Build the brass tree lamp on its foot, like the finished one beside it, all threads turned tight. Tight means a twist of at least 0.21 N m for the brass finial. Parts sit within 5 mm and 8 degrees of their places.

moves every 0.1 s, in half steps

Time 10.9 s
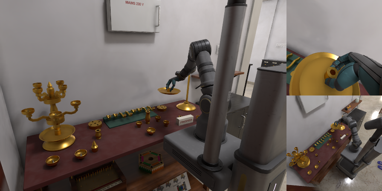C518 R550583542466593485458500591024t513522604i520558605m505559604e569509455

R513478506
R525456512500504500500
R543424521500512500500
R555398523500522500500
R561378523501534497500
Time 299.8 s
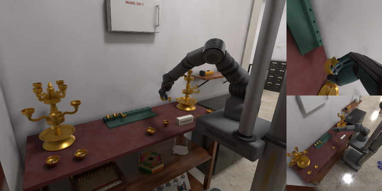C518 R544593526541586530443498582004t513532604i520548605m505548605e579508440

R606454603493496511500
R606454603493502511500
R606454603495506510500
R602456598
R595460590
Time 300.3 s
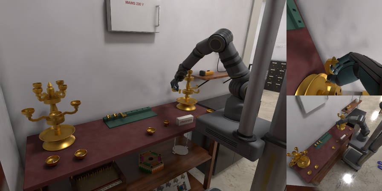C518 R566584548535590526444498583004t513532604i520548605m505548605e592497456

R574474572
R551488550
R528496526
R513498512
hold
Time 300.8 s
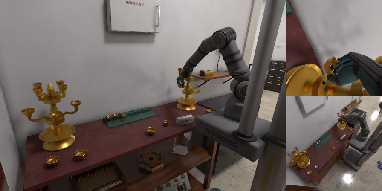C518 R576581558534590526444497583004t513532604i520548605m505548605e598495463

hold
hold
R500502500498500501500
R500504500
R499506498
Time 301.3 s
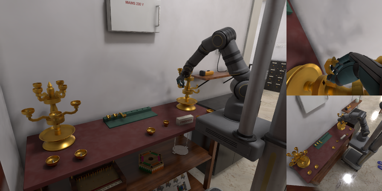C518 R576581558534590525444498583004t513532604i520548605m505548605e598495464

R499508498498502501500
R499508498
R500508500
R501510502
R501512502
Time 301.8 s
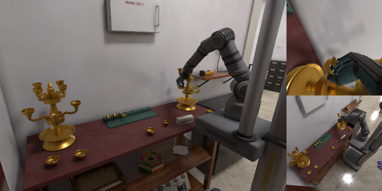C518 R576583557534591524445498584004t513532604i520548605m505548605e597496464

R500512500
R500510500
hold
hold
hold
R500504500
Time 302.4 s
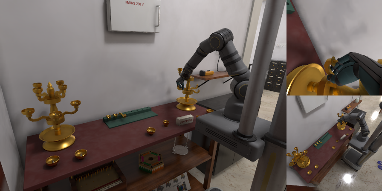C518 R576585557534591524445498584004t513532604i520548605m505548605e596496465

R500508500
R500512500
R500514500499500498500
R501514502501500497500
R501512502
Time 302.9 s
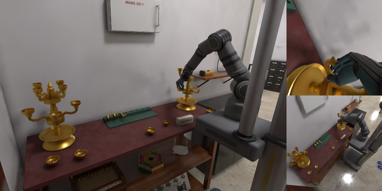C518 R576588557535590524445499584004t513532604i520548605m505548605e593498465

hold
hold
hold
Rt500507498i499496499m500497499
Rt500502499i500499499m500499499
Rt500499500i500501500m500501500
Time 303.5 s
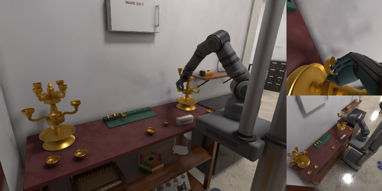C518 R576589557535590525445498584005t513531604i520548605m505548605e592498465

Rt500499500i500501500m500501500
Rt500498500i500502500m500502500
Rt500498500i500503500m500503500
Rt500496500i500504500m500504500
R500500500t500496500
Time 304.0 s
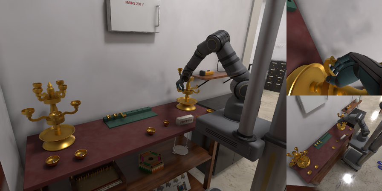C518 R576589557535590525445498584012t513527605i520552605m505552605e592498465

Rm500503500
Ri500501500
R500498500t500498500i500502500m500502500
R496490499t500497500i500503500m500503500
R490478495
R482462489498500501500
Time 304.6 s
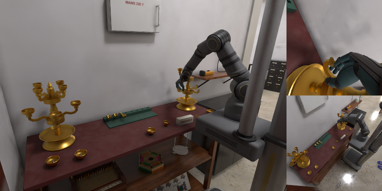C518 R575587557535590525445498584020t512523604i520556605m505556605e593498464

R478452486i500501500
R480454486
R486466490
R492480494
hold
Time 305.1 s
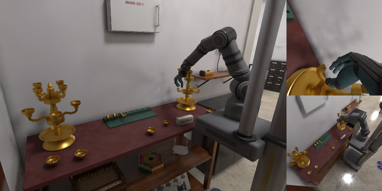C518 R571579554535590524445499584021t512522604i520557605m505557605e597495461

hold
hold
R482494491499502503500t500497500i500503500m500503500
R461490480498506505500t500491500i500508500m500508500
R433498453496516508500t500486500i500514500m500514500
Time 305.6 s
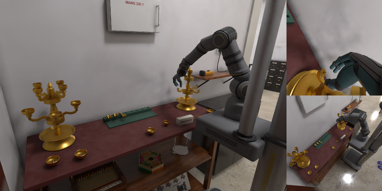C518 R567578552534591523447499585030t512518605i520561605m505561605e597495460

R418514429493528511500t500483500i500517500m500517500
R415530409494544513500t500484500i500515500m500515500
R424544397493554515500
R432550390495560517500
R439554386496560518500
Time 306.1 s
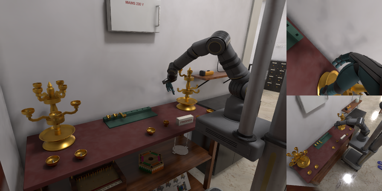C518 R550586531530595508479499598065t512500605i520578605m505578605e587500450

R445554384498550518500
R447554383498536518500
R446550381498514518500
R445548379498496518500
R443544378496476518500
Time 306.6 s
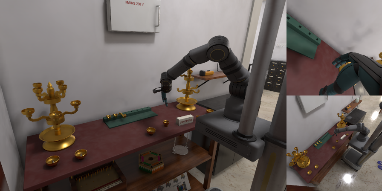C518 R538597506518598502495499600066t512500605i520578605m505578605e582506437

R441542379496462518500
R439540379495454517500
R439540379494452515500
R437540380494458515500
R436542383494466513500
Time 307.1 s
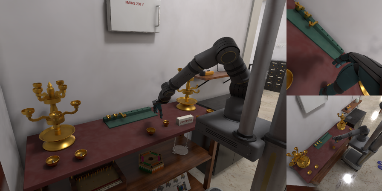C518 R524606480506600503465499593066t512500605i520578605m505578605e585508426

R438544388496478512500
R444546401495488510500
R460542427496494508500
R476536455
R489524481
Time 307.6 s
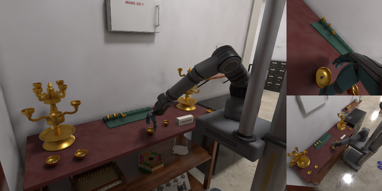C518 R514615463500600501457499590066t512500605i520578605m505578605e583515418

R495512493
hold
hold
hold
R501510504
R501522504t500503500i500498500m500498500
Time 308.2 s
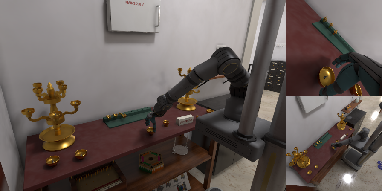C518 R514617462500600501457499590066t512500605i520578605m505578605e582517417

R501528504498500501500
R501526502t501508501i500496501m500496500
R501516502t500501500i500499500m500499500
R501508502
hold
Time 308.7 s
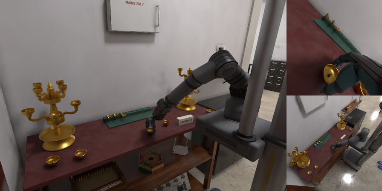C518 R514621462500600500457500590060t513503605i520576605m505576605e580520417

Rt500501500i500499500m500497500
Rt500504500i500495500m500495500
hold
Rt500504500i500496500m500495500
Rt500504500i500495500m500495500
Rt500504500i500495500m500495500
